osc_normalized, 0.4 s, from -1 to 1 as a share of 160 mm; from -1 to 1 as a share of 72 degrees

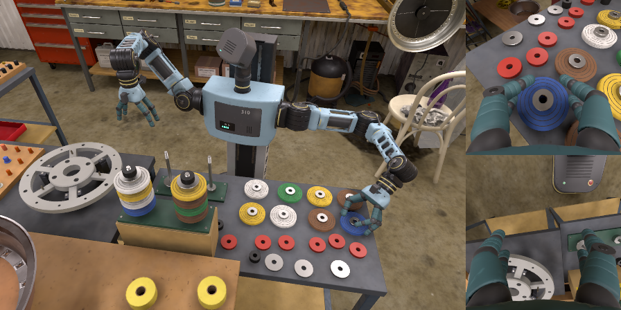R 329 -314 985, 0 0 -100, 0 100 0, 112, tips 19 -66 131, 19 66 131, -19 66 131, -19 -66 131. L 422 483 810, 59 -49 -64, -63 -77 0, 35, tips 19 31 131, 19 -20 129, -19 -49 132, -19 48 131. Base. Camera 1088 273 1610, -71 -21 -67, -29 96 1

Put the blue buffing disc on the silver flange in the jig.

[0.000, 0.000, 0.000, 0.000, 0.000, 0.000, -1.00, 0.000, 0.000, 0.000, 0.000, 0.000, 0.000, 0.000, 0.000, 0.000, 0.000, 0.000, 0.000, 0.006, -0.102, 0.384, 0.000, 0.001, 0.004, -0.41, 0.000, 0.000, 0.000, 0.000, 0.000, 0.000, 0.000, 0.000, 0.000, 0.000, 0.000, 0.000, 0.000, 0.000, 0.000]
